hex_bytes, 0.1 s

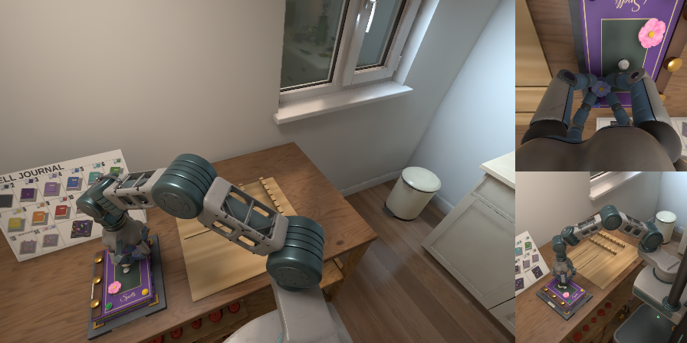R -389 708 374, 0 100 0, -92 0 38, 30, tips 0 -23 158, 24 0 157, 0 26 158, -25 0 158. Base. Camera 794, 0 69 73, 100 0 0

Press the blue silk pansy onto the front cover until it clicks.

7FF7FE81A800800800E818008008007FE8007F4800800800800800800800800800
